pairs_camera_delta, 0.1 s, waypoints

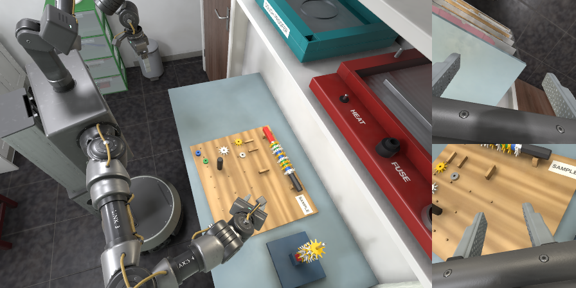R 144 209 861, 40 -18 90, 85 45 -28, 48. L -327 -366 1056, -1 55 83, -54 -71 46, 110. Base. Camera 1017, 1 -55 -83

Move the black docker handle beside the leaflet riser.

R: position x=-40 y=-36 z=+60 rotation rx=+0.1 ry=-6.4 rz=-9.9 | L: position x=+1 y=+0 z=+0 | base forward=+0 left=+0 turn_left=-0.1
